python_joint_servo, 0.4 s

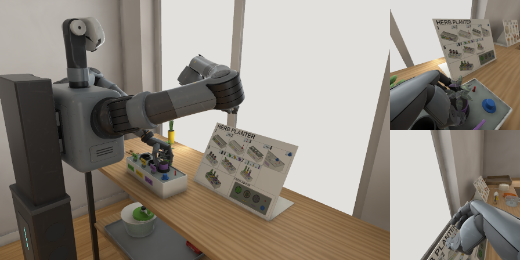R joints 91 81 -68 119 -125 100 -31, 572 -233 371, 70 10 -71, 14 -99 0, 30, tips 17 24 124, 26 70 125, 6 70 125, -13 40 67. L joints 85 66 -104 120 -121 17 -98, 404 -11 98, -28 -49 -83, -92 38 8, 25, tips 17 -15 123, 25 -68 125, 6 -45 64, -14 -43 56. Torso joints 658. Camera -349 -885 616, 71 65 -29, 68 -73 3
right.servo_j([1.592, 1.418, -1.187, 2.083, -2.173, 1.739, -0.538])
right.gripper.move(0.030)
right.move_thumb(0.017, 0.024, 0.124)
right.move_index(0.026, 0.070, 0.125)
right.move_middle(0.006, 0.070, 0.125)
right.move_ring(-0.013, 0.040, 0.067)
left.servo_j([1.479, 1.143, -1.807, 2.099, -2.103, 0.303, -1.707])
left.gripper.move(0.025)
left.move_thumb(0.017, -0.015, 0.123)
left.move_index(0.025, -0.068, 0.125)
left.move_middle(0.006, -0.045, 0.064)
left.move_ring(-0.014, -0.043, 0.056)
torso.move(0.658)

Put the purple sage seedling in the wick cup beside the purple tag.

right.move_ring(-0.013, 0.041, 0.066)
left.servo_j([1.465, 1.142, -1.802, 2.095, -2.117, 0.303, -1.702])
left.gripper.move(0.011)
left.move_thumb(0.016, -0.015, 0.123)
left.move_index(0.025, -0.067, 0.125)
left.move_ring(-0.013, -0.043, 0.056)
